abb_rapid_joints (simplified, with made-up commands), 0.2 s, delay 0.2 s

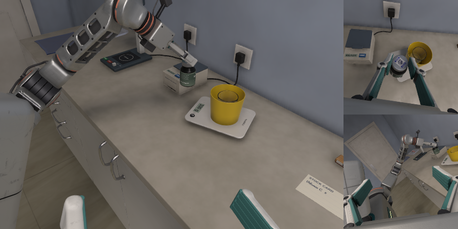R joints 88 30 -1 143 -113 96 33, 326 -92 1323, 30 95 -7, 87 -31 -38, 144. L joints 97 48 -48 86 -147 104 -13, 769 379 1146, 71 -13 -69, -18 -98 0, 40. Torso joints 198. Camera 246 -198 1520, 49 62 -61, 78 -63 -1
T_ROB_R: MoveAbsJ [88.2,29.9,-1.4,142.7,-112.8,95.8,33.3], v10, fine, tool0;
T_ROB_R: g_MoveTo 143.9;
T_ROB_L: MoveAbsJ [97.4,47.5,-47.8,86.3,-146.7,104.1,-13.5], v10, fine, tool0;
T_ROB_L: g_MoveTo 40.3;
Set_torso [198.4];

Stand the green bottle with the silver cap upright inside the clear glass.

T_ROB_R: MoveAbsJ [87.4,29.9,-1.3,142.8,-112.7,95.7,33.0], v20, fine, tool0;
T_ROB_L: MoveAbsJ [100.9,33.1,-52.1,69.5,-144.6,95.5,-17.0], v400, fine, tool0;
T_ROB_L: g_MoveTo 30.6;
Set_torso [200.0];
